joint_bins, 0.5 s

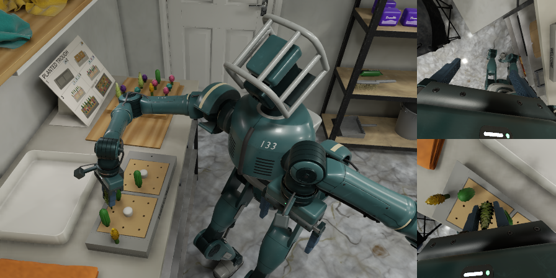R joints 78 55 -71 105 -103 95 -128, 489 -272 115, 18 -2 -98, -10 -100 0, 31. L joints 138 59 -95 111 -52 114 -120, 320 260 352, 0 0 -100, 0 -100 0, 110. Torso joints 363. Base. Camera 727 416 960, -54 -53 -66, -71 70 2

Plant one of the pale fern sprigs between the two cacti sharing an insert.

118 130 125 129 123 117 128 1 128 128 128 128 128 128 128 255 128 128 128 128
